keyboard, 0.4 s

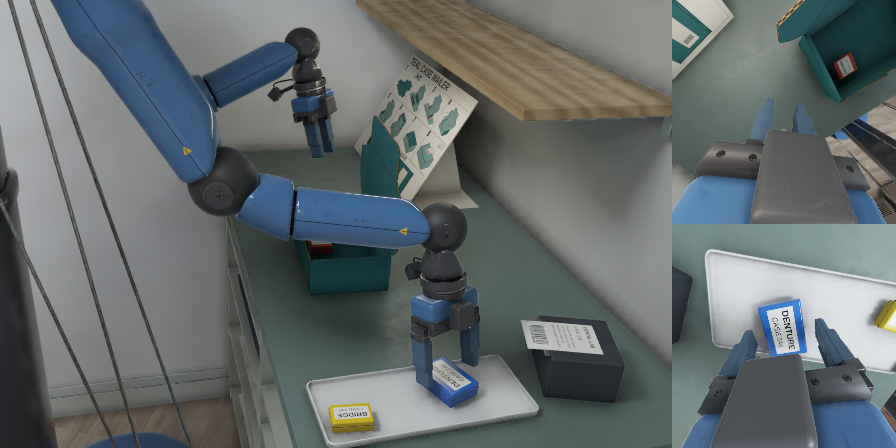R 205 692 894, 13 97 -18, -81 0 -58, 84. L -1 572 1481, 23 96 -13, -55 2 -84, 30. Base. Camera 735, 2 45 89, 100 -5 0

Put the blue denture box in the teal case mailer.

R> f14 x31
